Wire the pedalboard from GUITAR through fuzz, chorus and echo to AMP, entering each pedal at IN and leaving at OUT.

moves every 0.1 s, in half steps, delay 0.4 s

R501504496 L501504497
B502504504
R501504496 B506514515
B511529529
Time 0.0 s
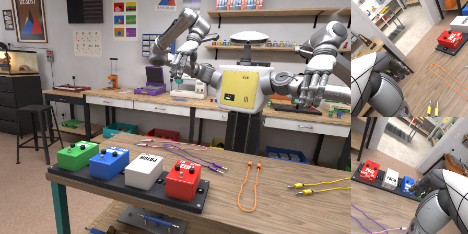C515 R513512465500600500440500420103t509490633i525612635m507613635r489613631e477491547 L608523409500600500561500580104t509510633i525388635m506387635r489387631e696525438

B515542542
B518552551
B518556555
B518557556
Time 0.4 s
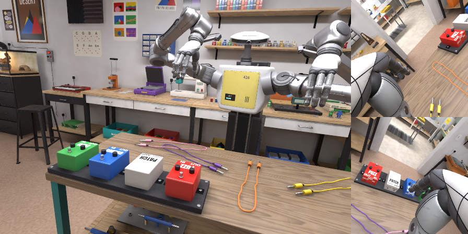C515 R517512459500600500442500419103t509490633i525612635m506613635r489613631e479491543 L613522406501600499558500581104t509510633i525388635m506387635r489387631e700525438

B516554554
B514548549
B512538539
B509525525
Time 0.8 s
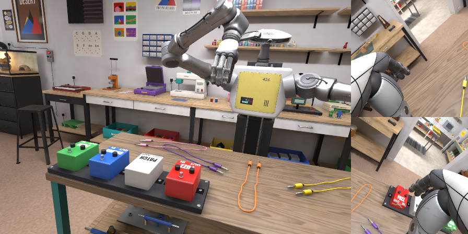C515 R551513425500600501455500411103t509490633i525612635m507613635r489613631e497491507 L654524386500600500545500589104t509510633i525388635m506387635r489387631e731525433

B504511511
L488496508
hold
hold
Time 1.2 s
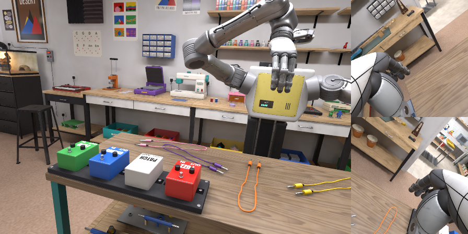C515 R584512402499600501467500406103t509490633i525612635m507613635r489613631e520491474 L691524377499600500533500594104t509510633i525388635m506387635r489387631e763524434

hold
hold
hold
hold
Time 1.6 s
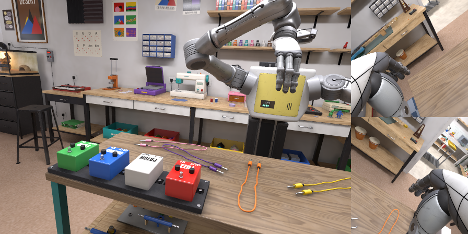C515 R584512402500600500468500405103t509490633i525612635m507613635r489613631e523491470 L692523378500600500533500595104t509510633i525388635m506387635r489387631e767524434

hold
hold
hold
E492500
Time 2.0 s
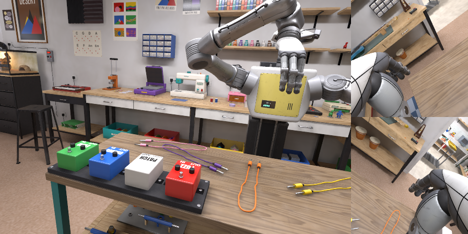C515 R586512400500600500468500405103t509490633i525612635m507613635r489613631e524491469 L693524377500600500532500595104t509510633i525388635m506387635r489387631e767525434

E470501
E438502
E404503
E378503
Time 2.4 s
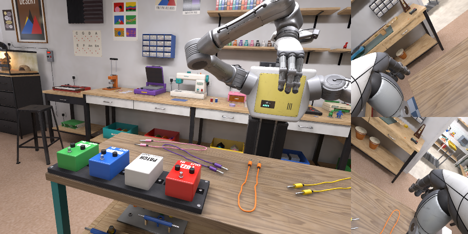C515 R585512401500600500468500405103t509490633i525612635m507613635r489613631e524491469 L693523377500600500532500595104t509510633i525388635m506387635r489387631e767525434

E366503
E369503
E388503
E420502
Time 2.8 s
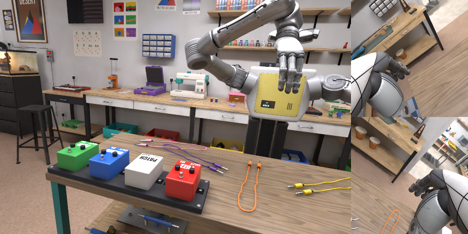C515 R585512401500600500468500405103t509490633i525612635m507613635r489613631e524491469 L693523377500600500532500595104t509510633i525388635m506387635r489387631e767525434

hold
hold
hold
hold
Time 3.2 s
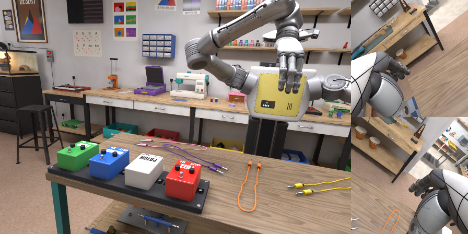C515 R585512401500600500468500405103t509490633i525612635m507613635r489613631e524491469 L693523377500600500532500595104t509510633i525388635m506387635r489387631e767525434

hold
hold
hold
Rm500499500
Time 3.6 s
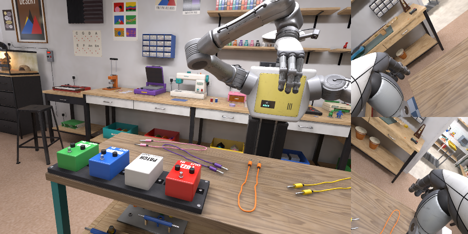C515 R585512401500600500468500405103t509490633i525612635m507613635r489613631e524491469 L693523377500600500532500595104t509510633i525388635m506387635r489387631e767525434

Ri498500500m499487501r500493501
Ri495500500m498454486r499465497
Ri493500499m499443464r499436470
Ri494500499m501456452r500443450
Rm501482465r500473448
Rm501495485r501495471
Rm501498493
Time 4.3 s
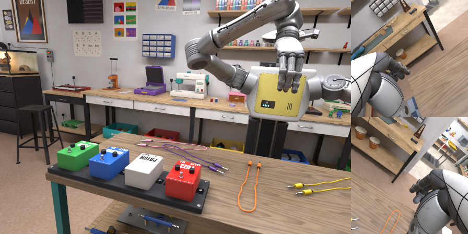C515 R585512401500600500468500405088t509490633i521612635m505577628r488586630e524491469 L693523377500600500532500595104t509510633i525388635m506387635r489387631e767525434

Rm501500495r501500497
hold
R496502505t501505501i500492502
R492504507500504500500t501508501i500488502e499490504
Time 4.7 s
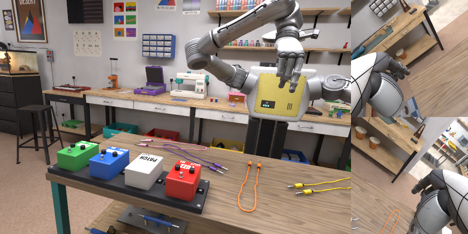C515 R585512401500600500468500405073t509490633i517612634m506547585r489543573e524491469 L693523377500600500532500595104t509510633i525388635m506387635r489387631e767525434

R483508512498512499500t502510500i500487501e493478515
R466516525498526496500t502510500i500489499e482476527
R446526542498542496500t502510499i500490495e473468542
R423536555496558495500t502510496i500490492e465458559
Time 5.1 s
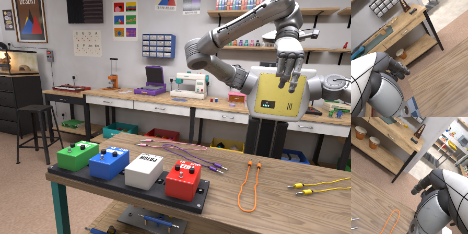C515 R585512401500600500467500405068t509493634i517607635m507547580r489543572e524491469 L693523377500600500532500595104t509510633i525388635m506387635r489387631e767525434

R408544561496570495500t503510493i500491490e465450569
R402546566495576494500t502509490i500491493e472448569
R401546568494578495500t502509492i500491496e477454566
R399548569495578496500t502509496i501490499e482462559
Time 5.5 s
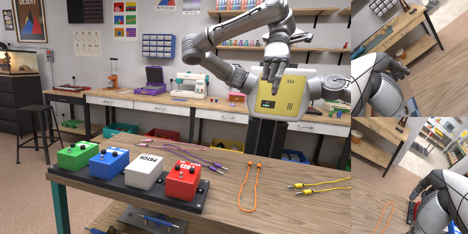C515 R577517406502600498446500416046t511507633i517590632m507547580r489543571e519487475 L693523377500600500532500595104t509510633i525388635m506387635r489387631e767525434

R401550568494578498500t502508499i501495500e484470553
R401550568493578500500i501495500e488474549
R401548568494578501500t500504500e490478543
R402548569494578501500t501504500e491484538
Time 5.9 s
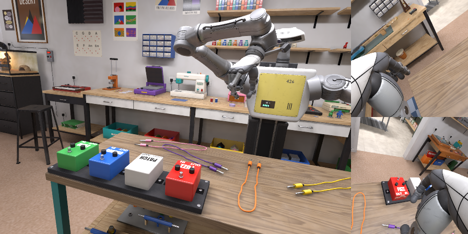C515 R556526420504600491410500456027t515520623i517578623m507547580r489543571e512477490 L693523377500600500532500595104t509510633i525388635m506387635r489387631e767525434

R403548567493578502500t501504500e489494534
R402550566495580504500t500503499i500496499r500500499e487502530
R400550565494580505500t500501500i499500500r499500500e484512528
R400550565495578506500t500501500r499500500e479522527
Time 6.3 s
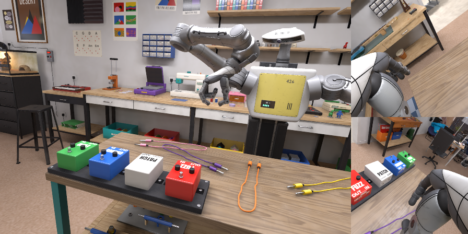C515 R535536433499599485401500512016t516527623i518572623m507547580r489543571e509472502 L693523377500600500532500595104t509510633i525388635m506387635r489387631e767525434

R402550566495578506500i500501501r500500501
R403548564497578508500r501500500
R403548564497576508500
R405548561498574509500
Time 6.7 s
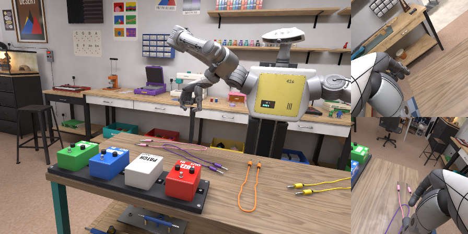C515 R514547447487598483423501564012t516530622i518570623m507547580r489543571e505473510 L693523377500600500532500595104t509510633i525388635m506387635r489387631e767525434

R411550558500570507500
R424556547500558507500
R442566536501542506500e492528494
R463576522499524504500e496526482
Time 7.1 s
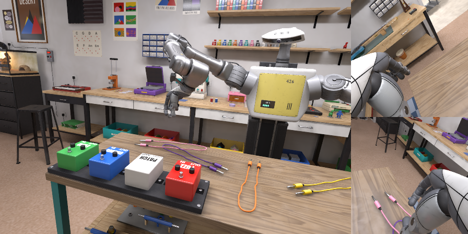C515 R493556461475596492470500595012t516531622i518571624m507547580r490543571e500480516 L693523377500600500532500595104t509510633i525388635m506387635r489387631e767525434

R479572511499510502500
R491552506499504502500
R496528502
R500510500
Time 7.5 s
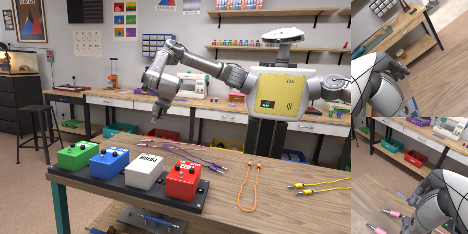C515 R478569470470595503508499600012t516531622i518571624m507547580r490543571e497488518 L692523377500600500532500595104t509510633i525388635m506387635r489387631e767525434

R502504501
hold
hold
hold
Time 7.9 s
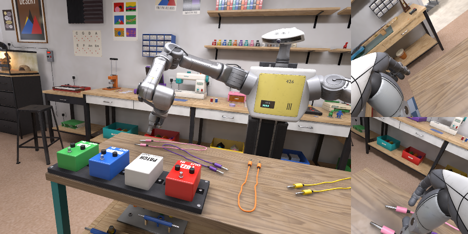C515 R475579471469595504512500599012t516531622i518571624m507547580r490543571e496493515 L692523377500600500532500595104t509510633i525388635m506387635r489387631e767525434

hold
R503500502
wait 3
R495510496
R490520490500504500500
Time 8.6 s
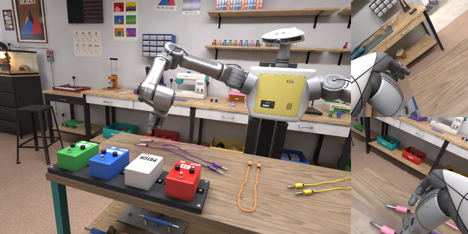C515 R475579471469595503511500599012t516531622i518571624m507547580r490543571e496493515 L693523377500600500532500595104t509510633i525388635m506387635r489387631e767525434

R480528480501506498500
R475534473498508499500
R478542476498508499500
R487544485
R493536492499502502500
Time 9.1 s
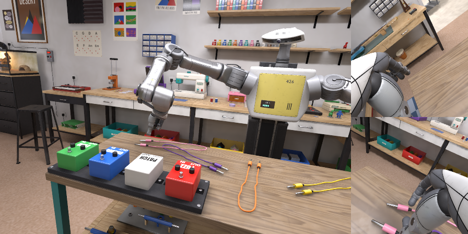C515 R474581470469595504513500599012t516531622i518571624m507547580r490543571e496494514 L693523377500600500532500595104t509510633i525388635m506387635r489387631e767525434

R498524499
R502516501
R503512502
hold
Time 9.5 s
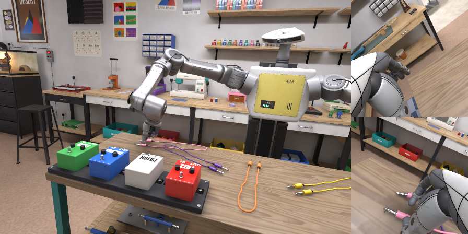C515 R470589465471595506518499598012t516531622i518571624m507547580r490543571e497501506 L692523377500600500532500595104t509510633i525388635m506387635r489387631e767525434

hold
Rt500502500i500498500
Rt501505500i501495500
Ri501494500
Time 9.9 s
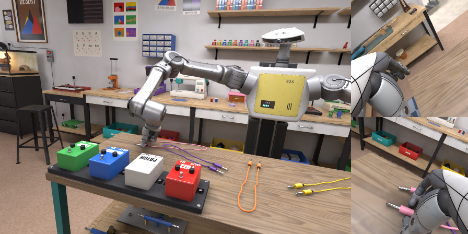C515 R470593464470595505518500598012t516531622i518571624m507547580r490543571e497503505 L693523377500600500532500595104t509510633i525388635m506387635r489387631e767525434

Rt501505500i501494500
Rt501505500i500495500
Rt501505500i500494500
Rt500502500i500499500
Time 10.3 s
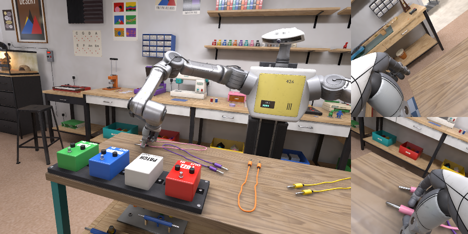C515 R470593464470595505518500598007t517534622i519567624m507547580r490543571e497503505 L693523377500600500532500595104t509510633i525388635m506387635r489387631e767525434

Rt501511496i502489494m500500499r500500499
Rt502522490i504478486m500500496r500500497
Rt504530484i507472480
Rt504530484i506473480m500500497r500500497
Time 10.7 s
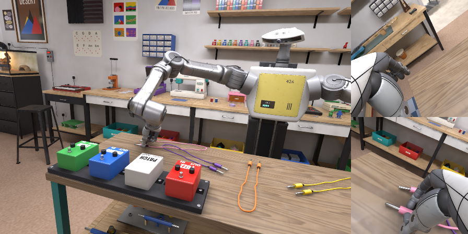C515 R470593464470595505518500598001t518538623i519562625m507547580r490543571e497503505 L693523377500600500532500595104t509510633i525388635m506387635r489387631e767525434

Rt503527487i505475484m500500497r500500497
Rt502522490i504480488m500500497r500500497
Rt502516493i503485492m500500497r500500497
Rt502515493i503486492m500500497r500501497
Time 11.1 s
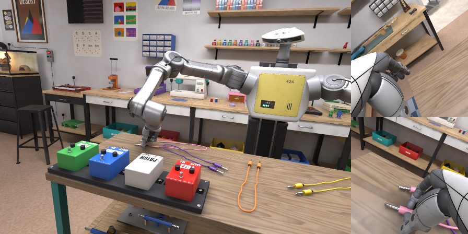C515 R470593464470595505518500598000t518539623i519561624m507547576r490543568e497503505 L692523377500600500532500595104t509510633i525388635m506387635r489387631e767525434

Rt501515493m500500497r500501497
Rt502515493m500500497r500501497
Rt502515493m500500497
Rt502515493m500501498r499501499
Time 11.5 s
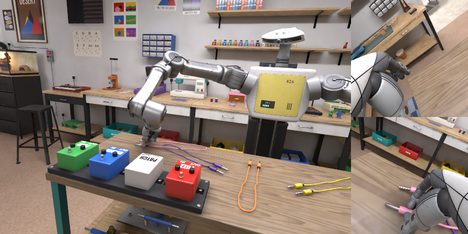C515 R470593464470595505518500598000t518539623i519561624m507547573r490543564e497503505 L693523377500600500532500595104t509510633i525388635m506387635r489387631e767525434

Rt502515493r499502499
hold
hold
R500490503
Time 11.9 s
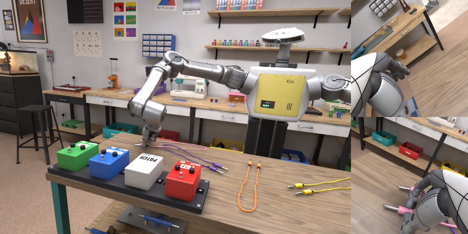C515 R470593464470595505518500598000t518539623i522561624m507548569r490545561e497503505 L693523377500600500532500595104t509510633i525388635m506387635r489387631e767525434

R500476503
R502452501500498500500
R504434498500494500500
R508438489497484500500
R515454481494472501500t503519492i500483490
R522476471493456500500t504522490i501480488e507464508
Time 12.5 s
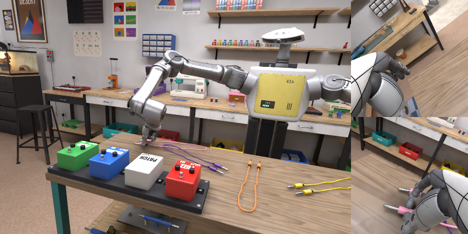C515 R470591464470595505518500598000t518539623i522561624m507548568r489547560e497502506 L692523377500600500532500595104t509510633i525388635m506387635r489387631e767525434

R528492463491444498500t504525488i502477486
R532500459491436498500t505527486i505475484
R533502457490432497500t505530483i506473481
R532502454489432494500t506532482i507472480
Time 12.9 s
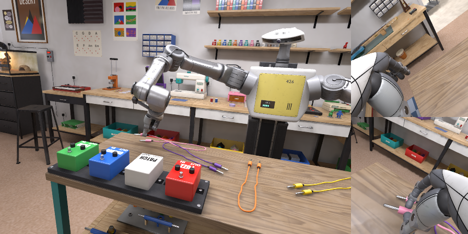C515 R471578462470595499506503600000t518539623i522561624m507548568r489547560e497494510 L693523377500600500532500595104t509510633i525388635m506387635r489387631e767525434

R531500456489432494500t506532482
R531500456490432493500t506531482
R530500455492434491500
R524502458492442491500e499492517
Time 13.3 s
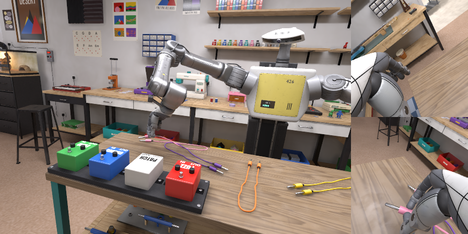C515 R478578452476595481462509592000t518539623i519561624m507548568r489547560e498489513 L693523377500600500532500595104t509510633i525388635m506387635r489387631e767525434

R519506465493452492500t506531482
R510520464496468495500t506531482
R500536464498482496500t506531482
R495536471t506531482
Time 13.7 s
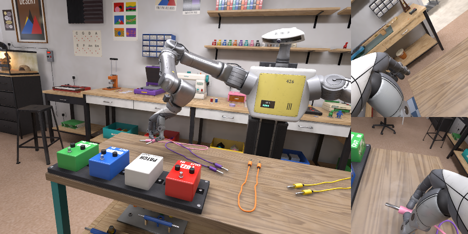C515 R485577441495594467424517562000t518539623i519561624m507548568r489547560e497488517 L693523377500600500532500595104t509510633i525388635m506387635r489387631e767525434

R495526484t506531482
R496512495t505530483i506474482m500500499
Rt505525487i505478487m500501498r500501499
Rt504519491i504483491r500501498
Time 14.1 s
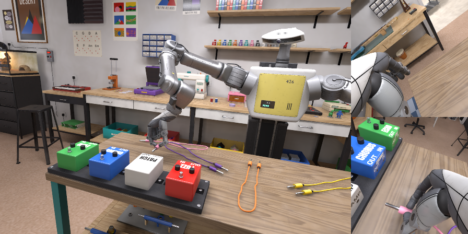C515 R488581433507593465411522540000t518539623i519561624m507548568r489547560e497489516 L693523377500600500532500595104t509510633i525388635m506387635r489387631e767525434

Rt503516492i502487493
R500502500r500499500
R501502496499498502500i503487493m500500501
R500500490
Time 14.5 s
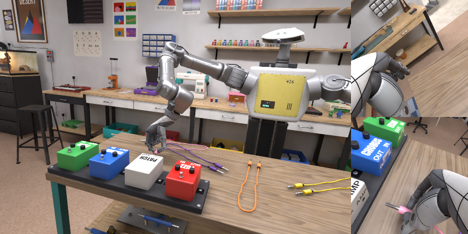C515 R487585431508593465411523540000t518539623i519561624m507549567r489547560e497491513 L693523377500600500532500595104t509510633i525388635m506387635r489387631e767525434

R496500479496496502500
R495500471496494502500
R495502474496494502500
R497502485
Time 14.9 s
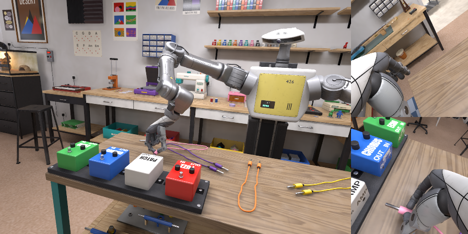C515 R487585430508593464411523539000t518539623i519561624m507549566r489547559e497491513 L693523377500600500532500595104t509510633i525388635m506387635r489387631e767525434

R498500496
hold
hold
hold
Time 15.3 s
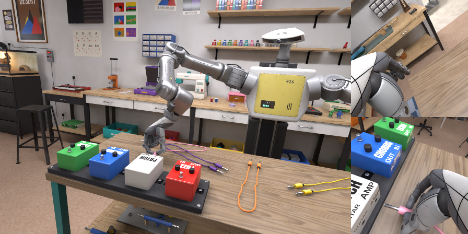C515 R486585425508592463409522535000t518539623i521561624m507549567r489546559e498492510 L693523377500600500532500595104t509510633i525388635m506387635r489387631e767525434

hold
hold
hold
R500502497500502500500
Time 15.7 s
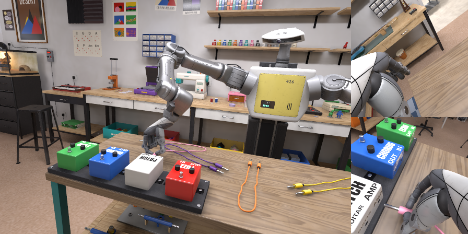C515 R485585424508592462409522535000t518539623i521561624m507549567r489546559e498492509 L693523377500600500532500595104t509510633i525388635m506387635r489387631e767525434

R498502493500506500500
R496502492501508498500
R496502492501508498500
R499500492
R499500492
R498500493
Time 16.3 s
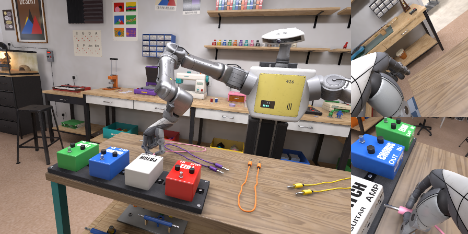C515 R485585423507592462410522537000t518539623i521561624m507549567r489546559e498493508 L693523377500600500532500595104t509510633i525388635m506387635r489387631e767525434

R496500492
R497500490
R497500490
R499500492
